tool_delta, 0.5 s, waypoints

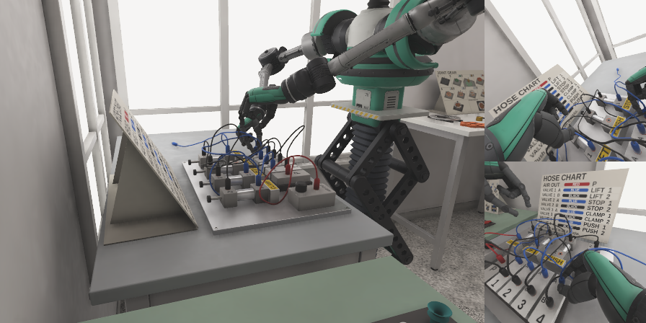R 44 295 1036, 29 79 -54, -88 1 -47, 1, tips 15 37 124, 17 60 126, 7 44 65, -10 41 58, -22 41 53. L 21 177 849, -35 90 26, 89 41 -22, 14, tips 15 -26 124, 15 -68 125, 7 -43 74, -10 -40 66, -22 -39 60. Base. Camera 365, 0 31 95, 100 0 0

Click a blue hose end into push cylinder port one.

R498497446500499499515t500489500i498508499m499500508r500500506l501499504 L500500500500500500499t500500500i499500500m500500500r500500500l500500500 B500500500
